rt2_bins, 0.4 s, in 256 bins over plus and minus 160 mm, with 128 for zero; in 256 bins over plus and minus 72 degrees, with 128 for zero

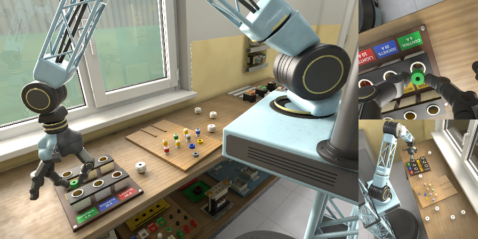R 563 460 112, -1 1 -100, 54 84 0, 22, tips 0 -25 176, 30 100 174, 0 20 178, -30 100 174. Camera -50 644 544, 60 -69 -41, -77 -64 -5

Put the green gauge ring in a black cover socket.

0 129 128 113 128 128 128 244 128 128 128 128 128 128 128 128 128 128 128 128
